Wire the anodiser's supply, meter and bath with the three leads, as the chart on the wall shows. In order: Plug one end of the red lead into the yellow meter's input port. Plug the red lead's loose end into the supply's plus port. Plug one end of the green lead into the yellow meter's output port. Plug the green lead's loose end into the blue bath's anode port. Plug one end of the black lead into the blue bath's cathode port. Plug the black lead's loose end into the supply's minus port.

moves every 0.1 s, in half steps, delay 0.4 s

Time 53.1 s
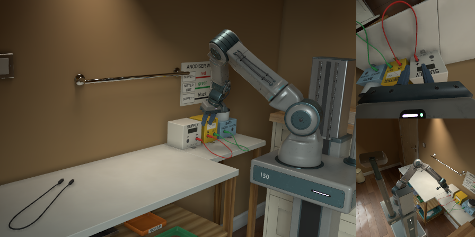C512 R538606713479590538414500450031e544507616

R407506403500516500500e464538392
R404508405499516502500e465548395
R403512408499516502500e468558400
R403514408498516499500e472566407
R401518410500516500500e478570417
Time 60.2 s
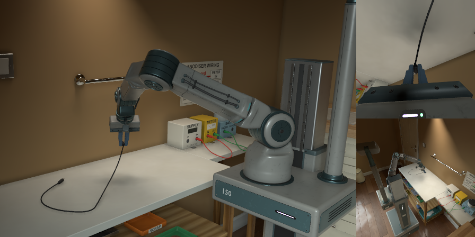C512 R455607626489590541403500475011e490522523

R610494583500482500500e549456605
R605496584501482498500
R602496589501482498500
R599496592498482499500
R594496595498482499500
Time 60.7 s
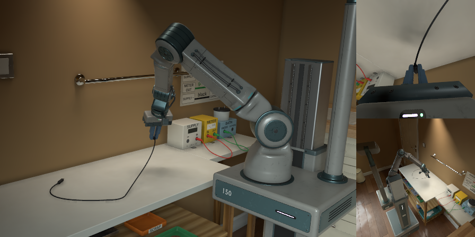C512 R483606647482590539409499460011e500504548

R591498598500482500500e535520597
R586500601502482501500
R583502604500482500500
R580502608500484500500
R576502607500484500500
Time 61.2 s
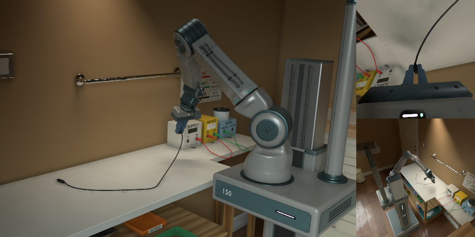C512 R509605670477591535416500445011e513500575

R572502599502484501500e550556587
R557500578502488501500
R541500555502492501500
R519498528500496500500
hold
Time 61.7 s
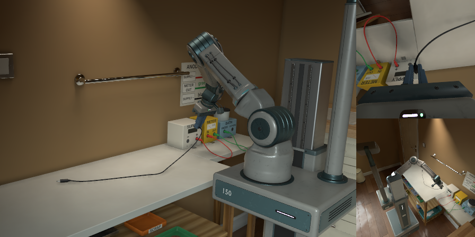C512 R531605697471591531426499433011e524510601

hold
hold
R500500500
B497500500
B489500500
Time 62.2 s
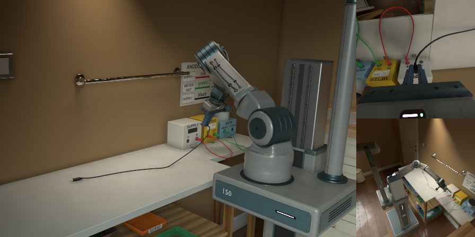C512 R538605707469590530430499429011e532518612

B478500500
B466500500
B455500499
B446500499
B440500499
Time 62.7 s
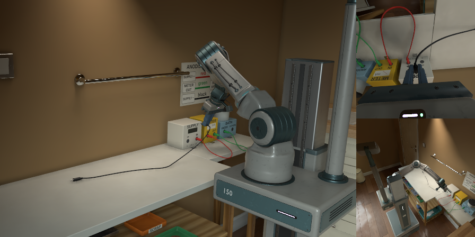C512 R540605709470590530429500429011e533518613

B435500500
B432500500
B431500500
B433500500
B438500500
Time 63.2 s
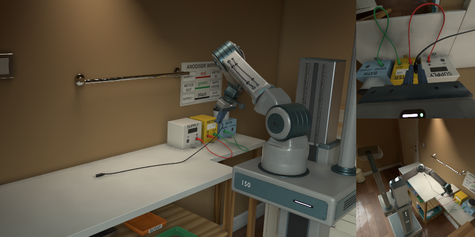C512 R559605728470590530429500429011e550518630

B444500500
B451500500
B461500500
B472500500
B484500500
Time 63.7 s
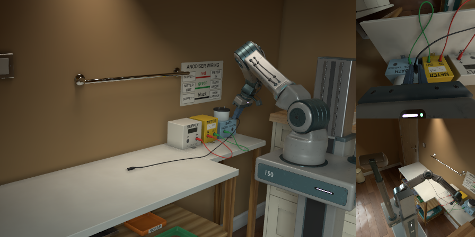C512 R583605753469590530429499429011e574518655

hold
hold
hold
hold
hold
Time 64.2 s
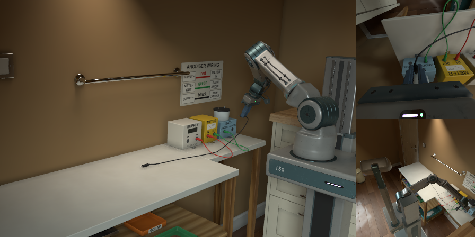C512 R594605764469590530429499429011e587518669

hold
R500520508
R498542520
R498560529
R498564531
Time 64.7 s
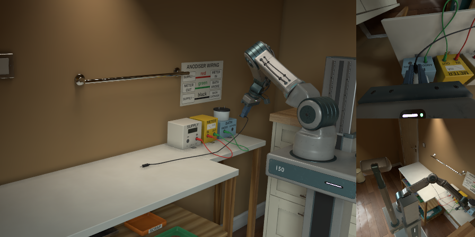C512 R594605764469590530429500429011e587518668

R498568531502498501500
R498566531
R499556527
R498542520
R499524512
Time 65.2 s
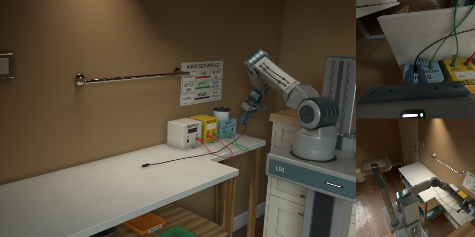C512 R593618770470591530429499429011e589527674

hold
hold
hold
hold
hold
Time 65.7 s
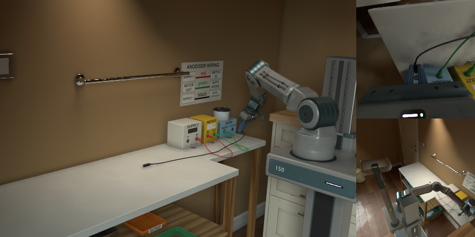C512 R593629775469590530430500429011e592539680

R492498506
R486498515
R483500516
R486500513501500498500
R487498511
R487498511
R486500515
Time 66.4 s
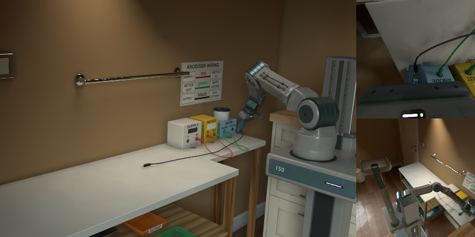C512 R591629777469590530430500429011e592540680

R481500515
R478500519
R476500520
hold
hold
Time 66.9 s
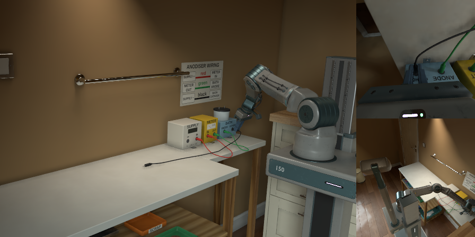C512 R588629780470591530430500429011e592543681

R482500514
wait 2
R485500510e496504501
R490500506e491498495
R496500501
R501500498
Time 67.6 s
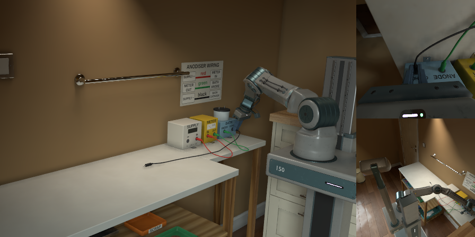C512 R587629781471592528430500429011e593547682

R501500496
R501500496
hold
R501500496
R501500496498500501520
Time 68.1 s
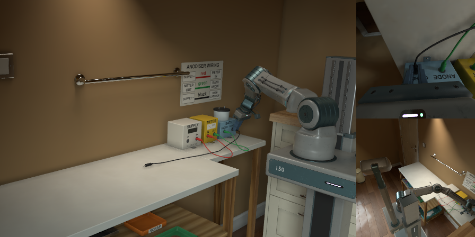C512 R587629781470591530430501429011e591545682

hold
hold
hold
R502496499
R506476493
R514452487
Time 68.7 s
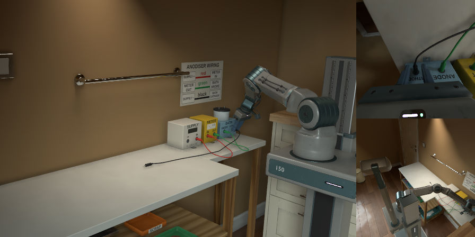C512 R587629781470591530430500429031e592545682

R518434480
R518430474500498500500
R502432457500492500500
R482440437501484498500e471430455
R452460418501476498500e459434445
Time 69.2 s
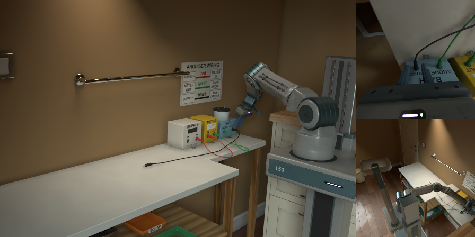C512 R589622779470590530430500429031e591541680

R428482407498472499500e456442442
R417496402498470499500e459448441
R416498400498468499500e462454442
R416498400498468499500e467458441
R418496400500468500500e471460442
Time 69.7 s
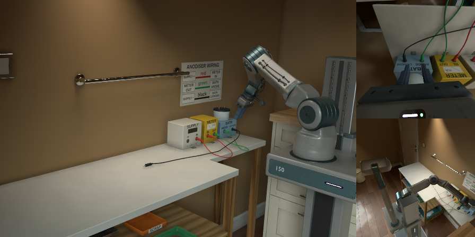C512 R584608764466590526439501420031e586523671

R418498400500468500500e473464442
R416496400498468499500
R417496402498468499500
R417496402498468499500
R418496400500468500500
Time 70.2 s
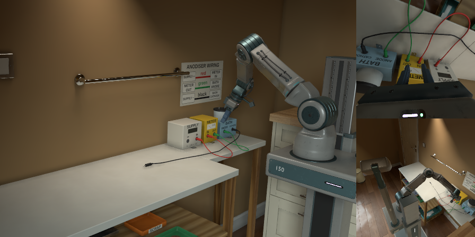C512 R562608738460590516464501407031e576510655

R416498400500468500500e478482446
R416496401500468500500e478488446
R416496401498468499500e479490448
R417496402498468499500e482492451
R418498400498468499500e482494453
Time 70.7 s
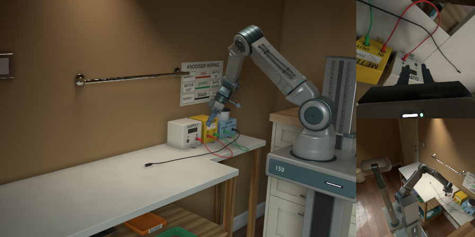C512 R540606713458591504493500400031e571502641

R418498400500468500500e481496455
R416496401500468500500e479500455
R416496401500468500500e479506457
R416502401500468500500e476512460
R413518409500466500500e466526472
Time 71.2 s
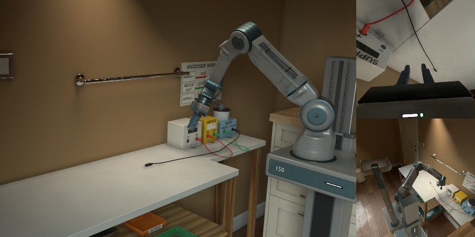C512 R517606687459591491521500402031e566500627

R412538421498466499500e457546484
R415562441498468499500e448568500
R423576457499470502500e447580510
R441568473499476502500
R459548484499484502500
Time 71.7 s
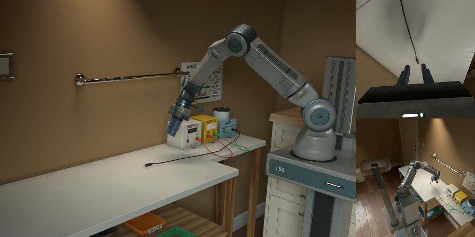C512 R495608663464591479549500413031e559502617

R481524495
R494508498
R500500500500500500500
hold
hold
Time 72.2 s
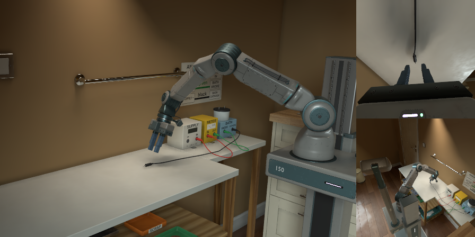C512 R478623654469591472567499426031e548520618

hold
hold
R501500502
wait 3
R491524493500498500500
R485548487500496500500
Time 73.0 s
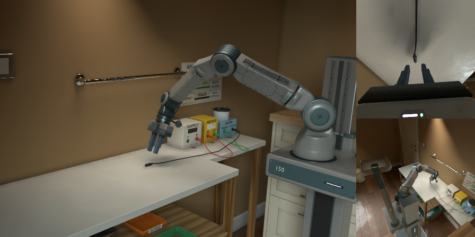C512 R478623654469591471567500426031e547521619

R483558485
R491550489
R495538495501500502500
R496530499
R499518498
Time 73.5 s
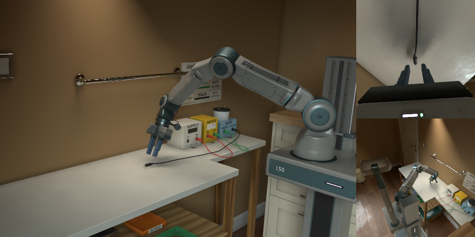C512 R477628653470591471568499427031e545524619

hold
hold
R501506498500500500470
hold
hold
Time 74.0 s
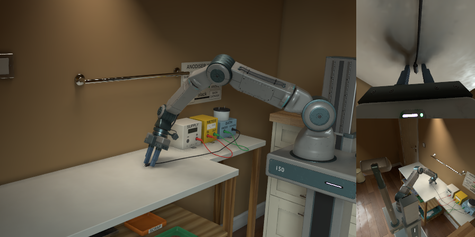C512 R475637652469591471568500427030e543530620

hold
hold
hold
R503480497500512500500
R508454494500526500500e513450468
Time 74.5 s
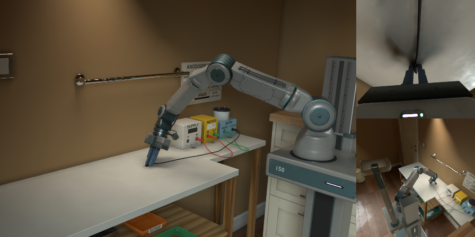C512 R475637651469591471569500427011e543530620

R518420495500540500500e526422453
R531410502500552500500
R547420524500560500500
R562442546500562500500
R572466570500560500500
R579484582500558500500
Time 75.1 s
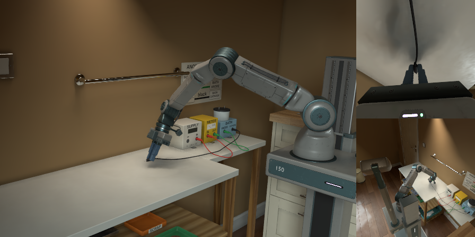C512 R477629651464590477555500417011e546521615

R583494590500558500500e520478512
R584494592500558500500e516484511
R585494590500558500500
R585494590500558500500
R583492590500558500500
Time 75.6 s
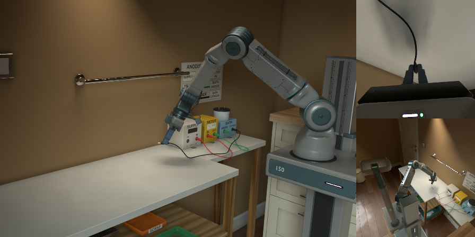C512 R493615663457590498504500400011e556504611

R581496589500556500500
R569510586502548501500
R556528582501538498500e481534532
R531546569501522498500e474548540
R510558555500510500500e475552545
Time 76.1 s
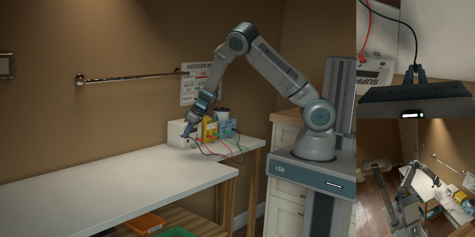C512 R516614687462590520453499412011e560500615

R503554540
R500542529
R498522516
R498508506
hold
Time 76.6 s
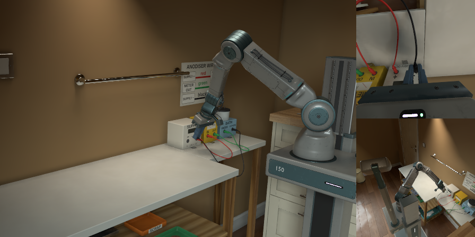C512 R528622706469590530430500429011e556509625

hold
hold
R493504504
R485508508
R484508512
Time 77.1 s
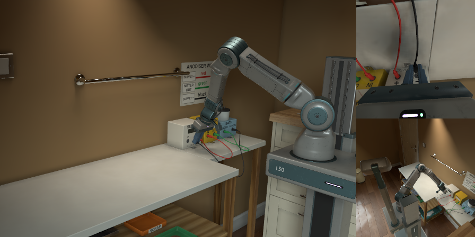C512 R528628710469590530430500429011e555514629

R487502511
R489498511
R486498513
R486500515502498499500
R483500516
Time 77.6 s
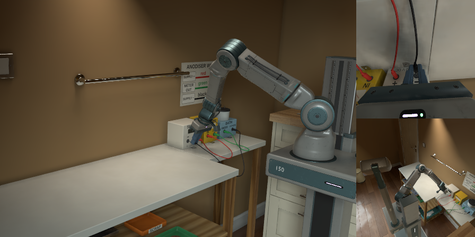C512 R526629712469590530430500429011e554516630

R479500517
R478500519
R481500515
hold
hold
